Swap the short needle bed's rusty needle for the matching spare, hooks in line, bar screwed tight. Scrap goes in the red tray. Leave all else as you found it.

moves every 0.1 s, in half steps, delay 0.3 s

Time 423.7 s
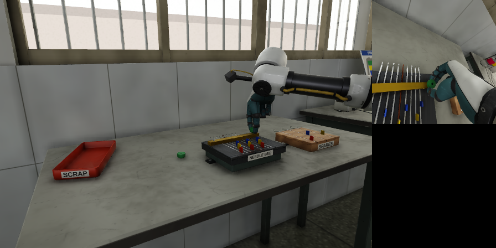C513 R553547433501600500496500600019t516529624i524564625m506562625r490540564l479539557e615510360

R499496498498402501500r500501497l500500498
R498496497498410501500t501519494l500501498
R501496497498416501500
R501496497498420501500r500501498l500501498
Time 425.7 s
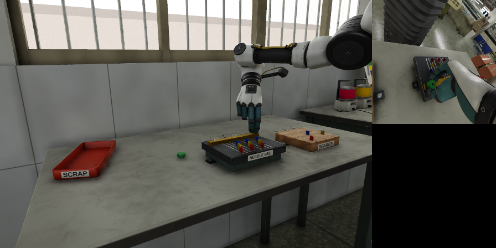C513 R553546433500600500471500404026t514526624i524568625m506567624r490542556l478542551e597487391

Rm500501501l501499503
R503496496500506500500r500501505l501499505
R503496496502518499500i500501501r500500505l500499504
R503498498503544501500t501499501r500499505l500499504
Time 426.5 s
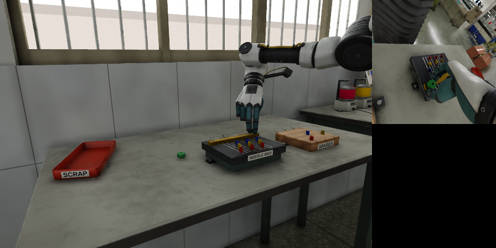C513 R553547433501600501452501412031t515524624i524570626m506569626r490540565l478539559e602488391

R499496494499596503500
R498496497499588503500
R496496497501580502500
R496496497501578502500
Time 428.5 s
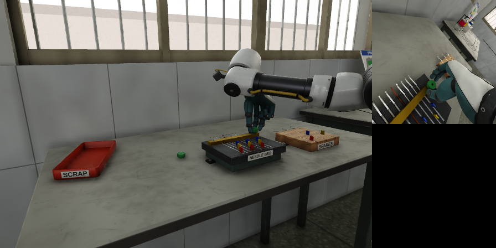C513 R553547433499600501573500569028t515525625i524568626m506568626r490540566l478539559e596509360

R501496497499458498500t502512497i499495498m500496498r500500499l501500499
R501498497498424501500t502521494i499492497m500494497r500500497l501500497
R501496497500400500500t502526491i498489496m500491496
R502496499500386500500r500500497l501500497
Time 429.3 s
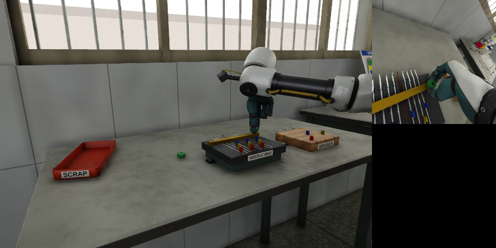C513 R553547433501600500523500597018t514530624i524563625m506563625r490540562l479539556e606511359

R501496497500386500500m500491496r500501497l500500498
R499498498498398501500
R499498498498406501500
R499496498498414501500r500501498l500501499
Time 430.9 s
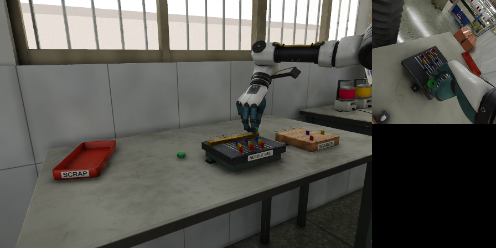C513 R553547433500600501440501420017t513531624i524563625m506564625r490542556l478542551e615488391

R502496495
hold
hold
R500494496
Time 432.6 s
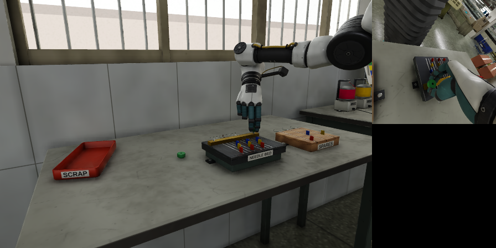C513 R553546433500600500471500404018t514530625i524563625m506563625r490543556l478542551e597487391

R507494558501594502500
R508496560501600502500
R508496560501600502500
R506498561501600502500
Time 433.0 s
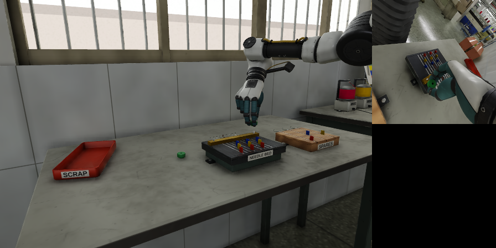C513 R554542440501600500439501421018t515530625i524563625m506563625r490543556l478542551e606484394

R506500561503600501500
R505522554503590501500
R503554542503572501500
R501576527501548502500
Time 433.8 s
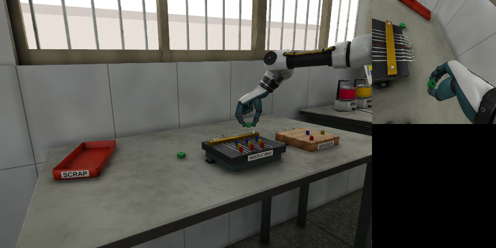C513 R556552462500600499404500529018t515530625i524563625m506563625r490543556l478542551e621487391

hold
R500500496
hold
hold
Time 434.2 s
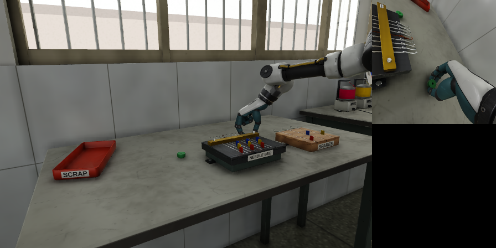C513 R556561462500600500405500532018t515530625i524563625m506563625r490543556l478542551e615490389

R501496497
hold
Rt502513496i498492497m500495498
Rt501505499i499497499m500498499
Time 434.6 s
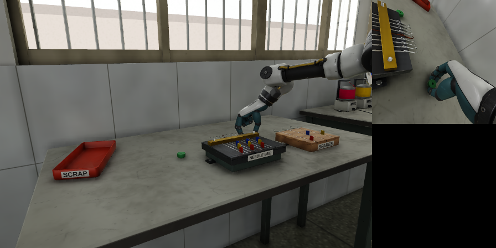C513 R556562462500600500405500531018t514530625i524563625m506563625r490543556l478542551e615490389

Rt500499500i500501500m500501500
Rt500497500i500503500m500503500
Rt500495500i500505500m500505500
Rt501494500i500506500m500507500r500498504l500499504
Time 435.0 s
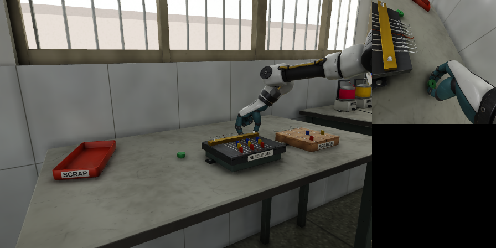C513 R556562462500600500405500531019t514529625i524563625m506564625r490543556l478542551e615490389

Rt501496500i500504500m500504500r500499504l500499503
Rt500499499m500501500r500498507l501498505
R499492498l500500503
R498476497t500501500r500499505l500500503
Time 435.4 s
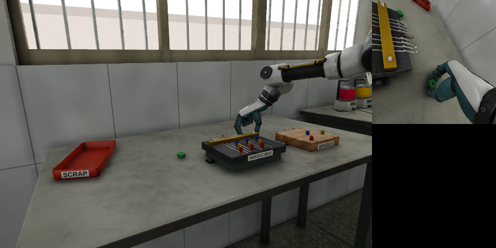C513 R556562462500600500405500531029t514524625i524569625m506569625r490542557l478541552e615490389

R501456497r500500502l500500502
R503428496r500500502
R500410491500504500500l501499502
R485414469500518500500t501506499i499497500m500498500
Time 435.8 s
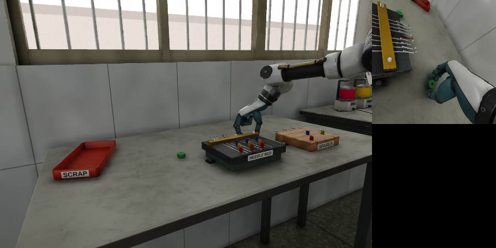C513 R556560462500600500405500532032t515523624i524570625m506570625r490540564l478540557e616490389

R470434441500532500500t500502500i500498500
R456464417500544500500t501508498i500496499m500497499r500500499
R449484405498552501500t500499500i500499500m500499500r500500501
R446496399498558501500r500500501
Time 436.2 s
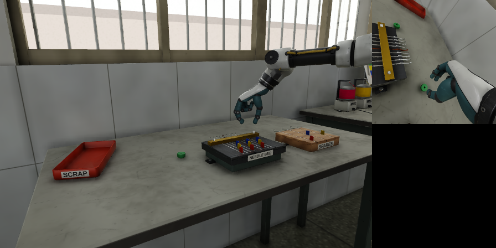C513 R556547462500600500406500534031t515524624i524570625m506570625r490540566l479539559e627486390

R444498400500560500500r500500501
R445502402500560500500
R448508407500558500500r500500499
R463526434500540500500
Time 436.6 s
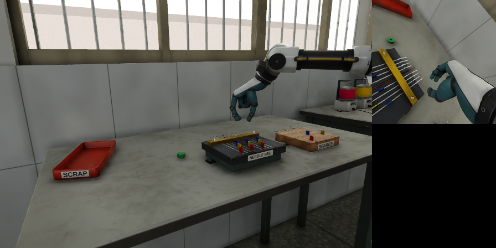C513 R546541443500600500424500565025t515528624i524567625m506567625r490540566l479539559e629496380

R480542465500520500500
R495546491
R500534500t500503500i500497500m500497500
R500518500t500504500i500495500m500496500
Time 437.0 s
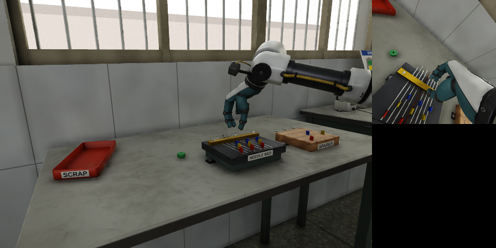C513 R537542426499600500451500587026t515526624i523567625m506568625r490540566l479539559e612511358

Ri500495500m500496500
Rt500503500i500495500m500496500
Rt500503500i500495500m500496500
Rt500503500i500500499m500496500
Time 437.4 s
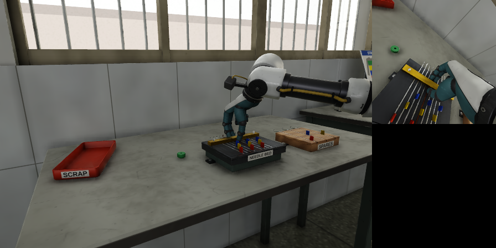C513 R536551424500600500455500590022t515528624i523565625m506565625r490540566l479539559e611512354

Rt500503500i500501499m500501500
Rt500505499i499495499m500497499
Rt501514496i499490498m499493497r500500497l500500498
Rt502521492i498486496m499488495
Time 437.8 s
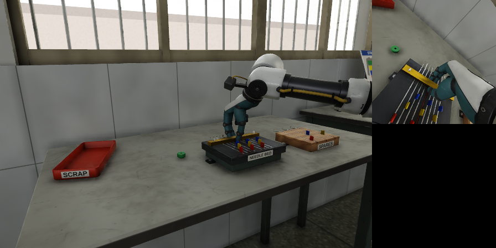C513 R536550424500600500455500589015t515531624i524562626m507562625r490540566l479539559e611512354

Rr500500497l501500497
Rt502521492i498487496r500500497
Rr500500497l501501498
Rr500500497l500501498
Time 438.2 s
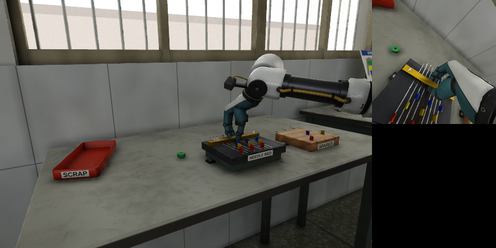C513 R536551424500600500455500589013t515533624i524561626m506561625r490540564l479539558e611512354

hold
Rr500501497l500500498
R500494496
R500484496r500501498l500501498
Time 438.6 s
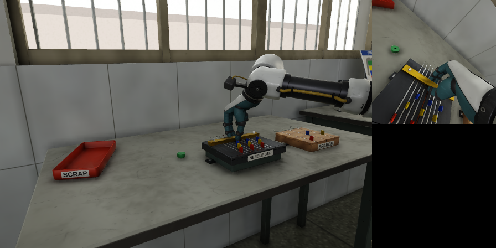C513 R536551424499600500455500589012t515533624i524560626m506561625r490540560l479540554e611512354

R501472497
R499460498i498486495m499489495r500501499
R495452503
R484448516r499501499l500501499
R467454539
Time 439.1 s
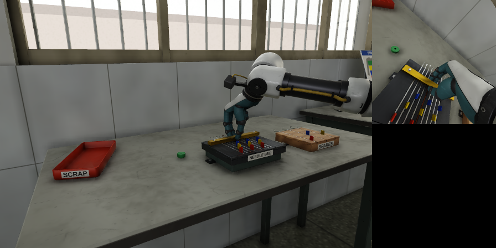C513 R536549424500600500455500589012t516533624i524561626m506561625r490541557l478541552e611512354

R447470564
R430488580
R424496586502500499500
R433512576
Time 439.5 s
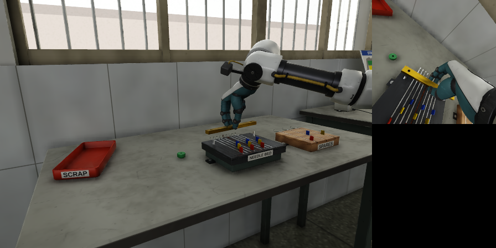C513 R533541428500600500455500589012t515533624i524560626m506561625r490542556l478542551e607511359

R452546554
R474574531
R490580510
R498564501
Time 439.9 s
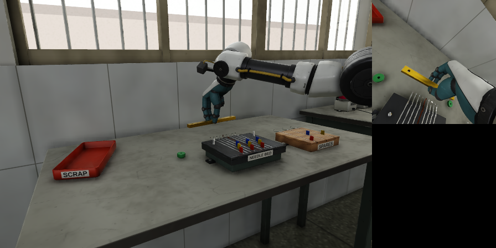C513 R519541445500600500455501589012t515533624i524560626m506561625r490542556l478542551e588503368

R502544495
R501526497
R501518497
R501512497
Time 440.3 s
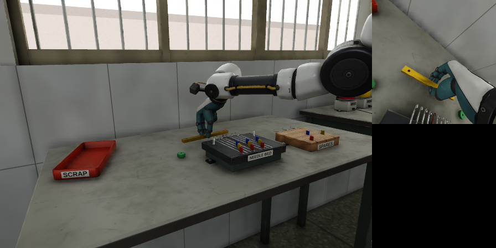C513 R515557449501600500455501589012t515533624i524560626m506561625r490542556l478542551e581501368

hold
hold
R503498496
hold
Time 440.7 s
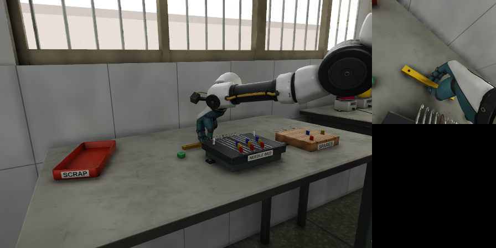C513 R515562449500600500455500589012t515533624i524560626m506560625r490542556l478542551e579500368

hold
R501494497
Ri497487495m500490496r500501499
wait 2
R501494497
hold
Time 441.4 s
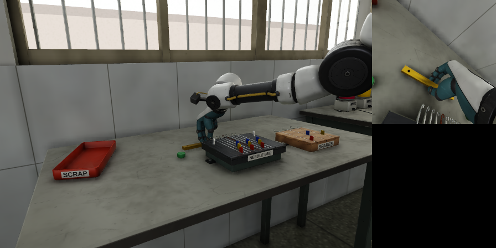C513 R515562449500600500455500589012t515533624i524559626m506560625r490542556l478542551e579500368

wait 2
R501496497t502517494i498489496m500492497
Rt501507498i499496499m500497499
Rt500499500i500501500m500501500
Rt500498500i500503500m500503500
Rt500496500i500505500m500505500
Rt500490500i500512500m500510500r500499502l500500502
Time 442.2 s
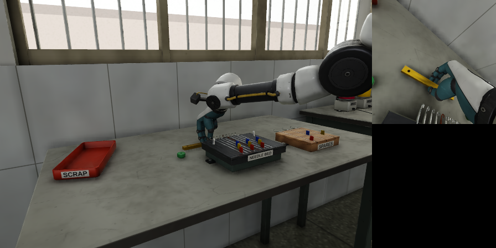C513 R515562449500600500455500589013t515532624i524559626m506560625r490543556l478542551e580500368

Rt500492500i500509500r500498506l501498505
Rt500496500r500499504l500499503
Rr500499507l501498505
hold
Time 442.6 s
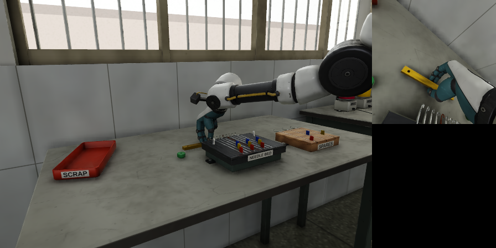C513 R515562449500600500455500589025t515526624i524566626m506566626r490542556l478542551e580500368

R501494497
R501482497r500500502l500500502
R501466497
R503438496
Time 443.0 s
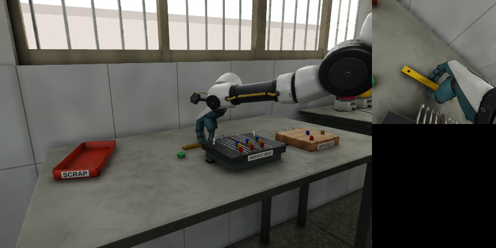C513 R515562449500600500455500589034t515522624i524571626m506572626r490540564l479539557e580500368

R505414493
R510404481
R515412466
R515430466
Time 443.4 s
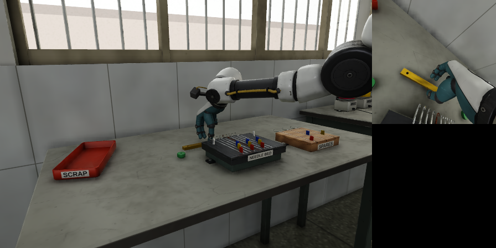C513 R515558449500600500455500589034t515522624i524571626m506572626r490540566l478539559e581501368

R512450473
R507474484
hold
hold
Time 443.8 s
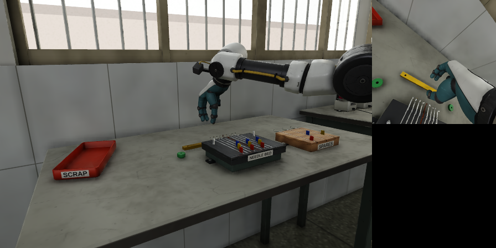C513 R517541445500600501455499589034t515522624i524571626m506572626r490540566l478539559e587503368

hold
hold
hold
hold
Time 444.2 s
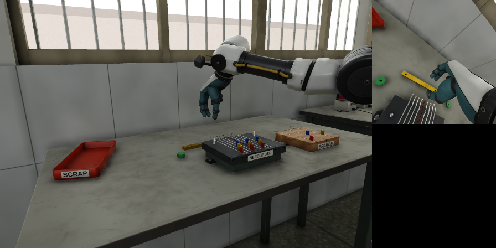C513 R518536442500600500455500589034t515522624i524571626m506572626r490540566l478539559e588504367

R500496496
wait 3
Rt500499500i500501500m500499500
Rt500493502i499509502m499493497
Rt500481502i496521502m499478480
Rt500472500i494528499m500473460
Rt500474497i494524496m500481459
Rm501494474
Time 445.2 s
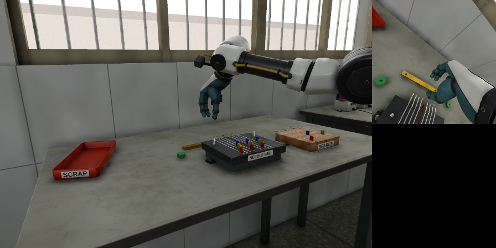C513 R518536442500600500455500589036t515520625i524574626m506570625r490540566l478539559e588504367

Ri497505498m501500487
hold
Rt501499500
R503496494500494500500t501510501i500490501
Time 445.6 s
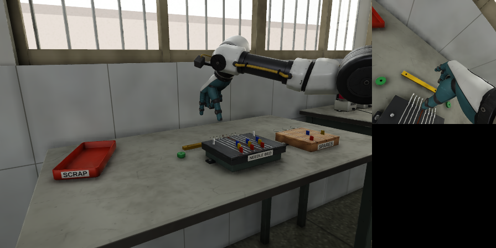C513 R518536442500600500455500589065t515492624i517603625m506543583r490540566l478539559e588504367

R508496486500484500500t501511501i500489501
R515496478500476500500t500514501i500485501
R519498473501470502500i500487500
R520498470501468502500i500487500
